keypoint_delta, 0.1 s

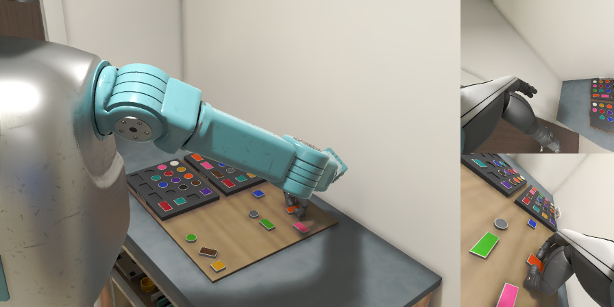R 187 820 1096, 0 100 0, -35 0 94, 8, tips 18 30 107, 18 62 108, 7 44 71. L -315 231 1178, 0 100 0, -10 0 -99, 96, tips 15 12 123, 21 -106 124, 4 -106 125. Base. Camera 830, 1 51 86, 100 -3 0

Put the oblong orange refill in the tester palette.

R489489503498500508504500492t500506497i501493497m500500498 L500500500
